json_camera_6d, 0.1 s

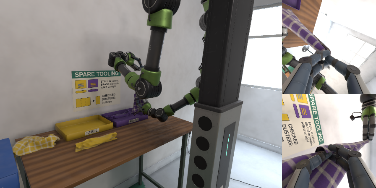R -25 19 1236, -56 -75 35, 52 -65 -56, 0, tips 0 -2 141, 12 6 145, -12 2 143. L 4 -191 1186, 69 37 62, 17 -92 36, 0, tips 0 -1 141, 12 -6 147, -12 0 145. Base. Camera 1344, 4 -98 -21
{"right": {"position": [-0.025, 0.019, 1.236], "rotation": [-0.648, 0.133, -0.750, 0.517, -0.647, -0.561], "gripper": 0.000, "thumb": [0.000, -0.002, 0.141], "index": [0.012, 0.006, 0.145], "middle": [-0.012, 0.002, 0.143]}, "left": {"position": [0.004, -0.191, 1.186], "rotation": [-0.700, 0.141, 0.700, 0.173, -0.918, 0.357], "gripper": 0.000, "thumb": [0.000, -0.001, 0.141], "index": [0.012, -0.006, 0.147], "middle": [-0.012, 0.000, 0.145]}, "base": [0.000, 0.000, 0.000]}

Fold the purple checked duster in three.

{"right": {"position": [-0.026, 0.018, 1.236], "rotation": [-0.648, 0.132, -0.750, 0.517, -0.647, -0.560], "gripper": 0.000, "thumb": [0.000, 0.013, 0.132], "index": [0.012, -0.008, 0.138], "middle": [-0.012, -0.009, 0.137]}, "left": {"position": [0.005, -0.191, 1.186], "rotation": [-0.700, 0.141, 0.700, 0.173, -0.918, 0.358], "gripper": 0.000, "thumb": [0.000, -0.018, 0.131], "index": [0.012, 0.015, 0.136], "middle": [-0.012, 0.015, 0.136]}, "base": [0.000, 0.000, 0.000]}
